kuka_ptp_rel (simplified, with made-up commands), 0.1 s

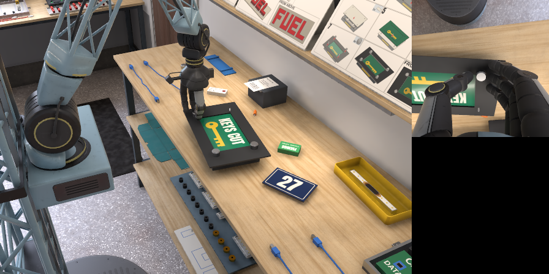R joints 2 25 31 125 -22 35 -40, 529 205 80, 0 0 -100, 9 100 0, 31, tips 0 -28 176, 30 26 178, 0 26 178, -30 25 178. Torso joints 487. Camera 98 -1019 869, 29 77 -57, 93 -37 -2

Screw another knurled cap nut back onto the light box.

PTP_REL {A1 1.91, A2 0.60, A3 2.34, A4 0.08, A5 -2.03, A6 0.43, A7 -8.18}
GRIP(30.8)
